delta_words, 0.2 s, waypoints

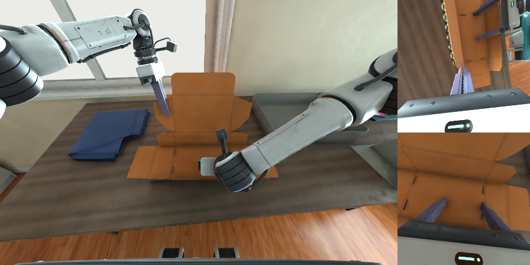R 70 459 267, 0 83 55, 100 0 0, 108. L -123 312 402, 18 95 -24, 0 -25 -97, 2. Base. Head 0 47. Camera 1278, 0 73 68, 100 0 0

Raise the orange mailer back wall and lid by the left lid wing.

R right 2 down 16 away 1 tipnear 1 cw 1 L down 2 away 3 tipnear 1 close 2 B500500500 E499499
